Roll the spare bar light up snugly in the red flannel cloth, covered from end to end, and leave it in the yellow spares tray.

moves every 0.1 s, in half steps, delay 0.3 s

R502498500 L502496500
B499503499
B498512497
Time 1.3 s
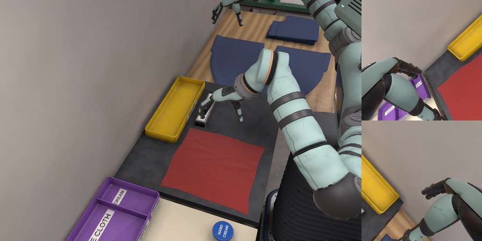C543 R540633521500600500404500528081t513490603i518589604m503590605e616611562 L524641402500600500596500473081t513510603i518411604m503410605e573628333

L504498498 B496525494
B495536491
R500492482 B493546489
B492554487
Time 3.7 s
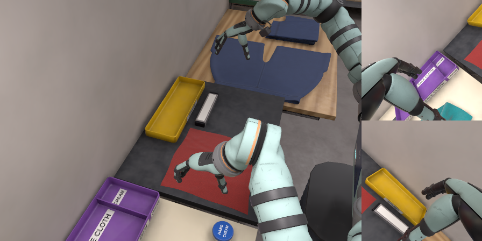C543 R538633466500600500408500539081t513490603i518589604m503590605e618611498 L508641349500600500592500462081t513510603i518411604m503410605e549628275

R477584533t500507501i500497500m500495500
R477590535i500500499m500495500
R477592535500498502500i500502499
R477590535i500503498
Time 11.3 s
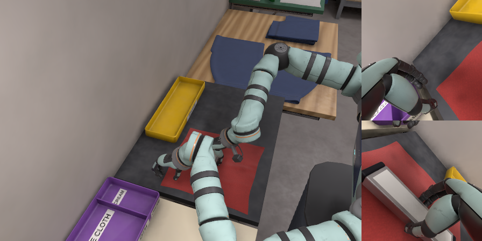C543 R520706417500600500407500536039t512512604i517563605m503563605e578639471 L486694394500600500593500463030t513482604i518440605m504439605e526662313

hold
R502494500
R502476502 L504500504
R501458508500502500500t500501500 L505506508
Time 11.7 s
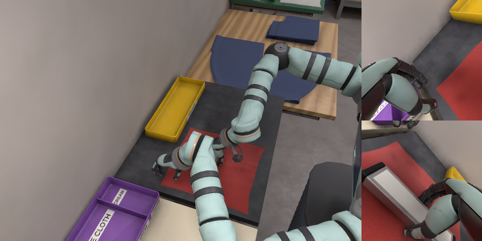C543 R520706417500600500407500536048t512508604i517568605m503569605e578639471 L486694394500600500593500463030t513482604i518440605m504439605e526662313

R495456529 L505508508
R487464552 L505508508
R483478570 L507510509
R480492582 L507510509
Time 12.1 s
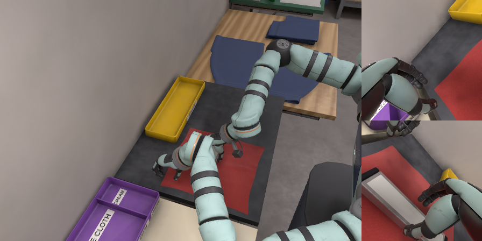C543 R520702418500600500407500537048t512509604i517569605m503569605e578636472 L487695395500600500593500463030t513482604i518440605m504439605e526663314

R477498587 L505508508
R479498585 L505508508498498500500
R478500583 L507508507
R480504577 L507508507500500500500
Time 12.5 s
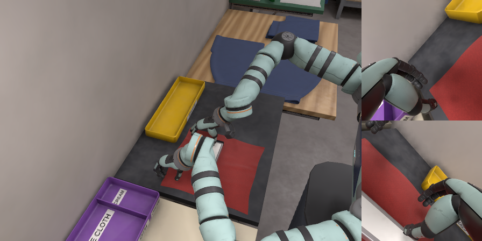C543 R515697435500600500407500537047t512509604i517569605m503569605e584634480 L487699397500600500593500463030t513482604i518440605m504439605e526664315

R489516551 L505508506
R496528523 L502506504
R499520506 L502502502
R502504500
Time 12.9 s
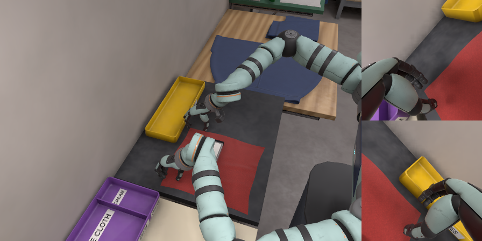C543 R510698452501600500407501537047t512509604i517569605m503569605e590636487 L488701399500600500593500464030t513482604i518440605m504439605e526666317

hold
hold
R502506500500500502500t500503500i500497500m500497500 L502504500
R502514498t500505500i500495500m500495500 L502514498
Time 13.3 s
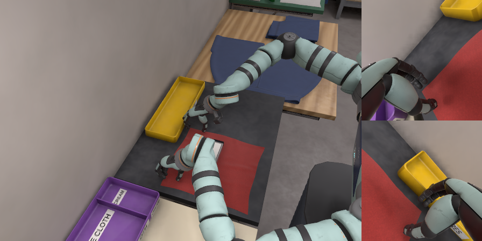C543 R510702453500600500407500537047t512509604i517569605m503569605e590639488 L488702399500600500593500464030t513482604i518440605m504439605e526667318

R504514498 L502516498
R504512500t500505500i500495500m500495500 L502512500
R502510500t500504500i500496500m500496500 L504510500
R502508500t500501500i500499500m500499500 L504508500
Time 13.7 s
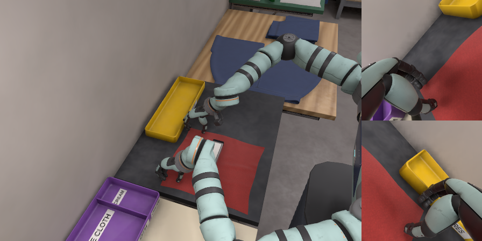C543 R510705453500600500407500537041t512512605i517565605m503566605e590640488 L488705399500600500593500464030t513482604i518440605m504439605e526668317

R502508500t501506499i500496500m500498500 L502508500500502500500
R502508500t500502500i500499500 L502506500
R506506497t501507499i500496500m500498500 L506506497
R508506497t501516497i500490498m500494499 L508506497
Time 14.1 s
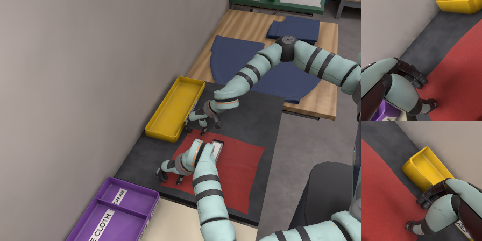C543 R510707453500600500407500537033t512516604i517562605m503562605e589642488 L488707399500600500593500464030t513482604i518440605m504439605e527669317

R510506497t502519495i500487497m500493498 L510506497
R510506497t501512497i500492498m500495499 L510506495500500498500
R510504497t500502500i500498500 L512506495t499501501
R512502497t499495502i500502501m500500501 L512506495m500500501
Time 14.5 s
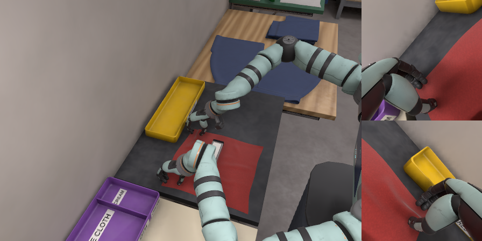C543 R511708453499600500407499537017t513526603i517555604m503557604e590642488 L489707399499600500593501463030t513481604i518439605m504439605e527670317

Rt499494503i500503502m500500502 Li500500501
Rt499494502 L504506498t500503501
hold
Rm500500501 Lt500503500i500501500
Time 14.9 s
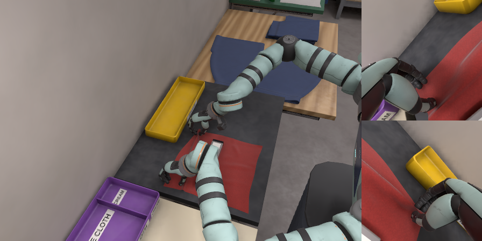C543 R512708452499600500407499537008t514532602i517550603m503554603e590642489 L491707398500600500593500463028t513480604i518439605m504439605e527670316

Lt500500501i500503500m500501500
R504506500t500502500i500499500m500499500 L504506500t500495500i500507500m500506500
R504506498t501506499i500496500m500498500 L506506499t500494500
R504506498i500496499m500498500 L506506499t501493500i500507500m500506500
R504506498t501505499i500497499m500498500 Lt501494500i500507500m500506500
Rt500504499i500497499m500498500 Lt501494500i500507500m500505500
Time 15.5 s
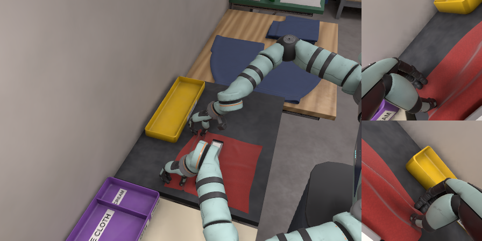C543 R513708452499600500407499537010t513529603i517551604m503552604e590642489 L491707398500600500593500463027t512480605i518441606m504441605e527670316

Lt500493499i500508499m500506499
Rm500499500 Lt500493499i500508499m500506499
R504506500m500499500 L504506500t500494500i500507500m500505500
Rt500503499 Lt500495500i500505500m500504501
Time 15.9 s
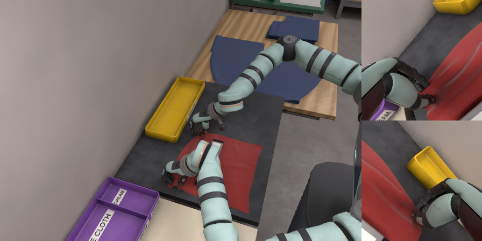C543 R513708452499600500407499537001t514534602i517547603m503549604e590642489 L491707398500600500593500463012t513473605i518449606m504448606e527670316

Lt500495500i500505499m500504500
Rm500499500 Lt501493500i500505499m500505500
Lt501496500m500505500
Lt501498499i500503499m500506500
